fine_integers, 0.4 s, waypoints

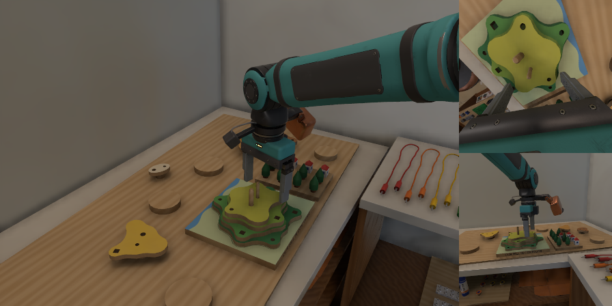R 708 -39 41, 0 0 -100, 99 12 0, 96. Camera 184 407 503, 73 -49 -49, -56 -83 -1
70798,-3860,4145,20839,23500,-16,9637

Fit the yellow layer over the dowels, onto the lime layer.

72665,8990,4411,25794,17994,38,9937
